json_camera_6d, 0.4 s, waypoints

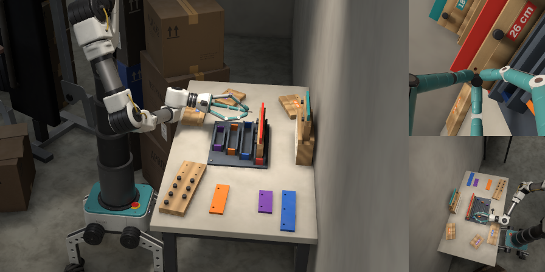R 167 -101 2398, 98 20 -1, -16 80 57, 10, tips 0 -11 198, 9 6 199, -11 6 199. Base. Camera 1381, 0 -82 -57
{"arm": {"position": [0.167, -0.101, 2.398], "rotation": [-0.124, 0.561, -0.819, -0.157, 0.803, 0.574], "gripper": 0.010, "thumb": [0.000, -0.011, 0.198], "index": [0.009, 0.006, 0.199], "middle": [-0.011, 0.006, 0.199]}, "base": [0.000, 0.000, 0.000]}

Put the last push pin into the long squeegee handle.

{"arm": {"position": [0.185, -0.098, 2.403], "rotation": [-0.111, 0.564, -0.818, -0.101, 0.812, 0.574], "gripper": 0.000, "thumb": [0.000, 0.001, 0.194], "index": [-0.007, -0.004, 0.192], "middle": [0.006, -0.004, 0.192]}, "base": [0.000, 0.000, 0.000]}
